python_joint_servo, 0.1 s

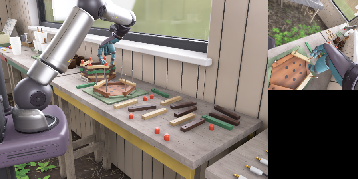R joints -15 39 37 67 13 80 -91, 413 384 152, 1 -4 -100, -70 72 -3, 33, tips 15 23 125, 24 70 126, 6 71 126, -10 40 66, -22 39 60. Torso joints 517. Base. Camera 91 -819 422, 34 88 -32, 93 -36 -1
arm.servo_j([-0.257, 0.686, 0.650, 1.177, 0.226, 1.395, -1.588])
arm.gripper.move(0.033)
arm.move_thumb(0.015, 0.023, 0.125)
arm.move_index(0.024, 0.070, 0.126)
arm.move_middle(0.006, 0.071, 0.126)
arm.move_ring(-0.010, 0.040, 0.066)
arm.move_little(-0.022, 0.039, 0.060)
torso.move(0.517)
base.move(0.000, 0.000, 0.000)

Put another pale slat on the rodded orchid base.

arm.servo_j([-0.105, 0.623, 0.647, 1.273, 0.267, 1.395, -1.648])
arm.move_thumb(0.015, 0.022, 0.125)
arm.move_middle(0.006, 0.071, 0.125)
arm.move_little(-0.021, 0.039, 0.060)
